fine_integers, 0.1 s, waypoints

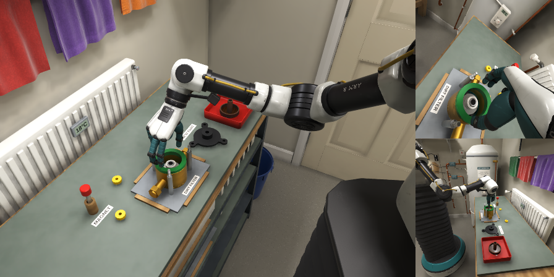R 471 -383 133, 1 -1 -100, 50 86 0, 72, tips 15 5 124, 24 92 125, 6 92 125, -10 40 66, -22 39 59. Base. Camera 336 234 756, 3 -74 -67, -100 -6 2
47094,-38346,13255,8178,30224,-123,7227,1466,487,12436,2362,9180,12521,640,9247,12529,-979,3994,6569,-2175,3914,5929,0,0,0

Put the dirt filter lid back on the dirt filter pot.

46659,-39392,14984,10156,29636,-114,5315,1461,1388,12460,2362,7880,12521,639,8300,12538,-981,4005,6528,-2157,3915,5933,-1,3,3
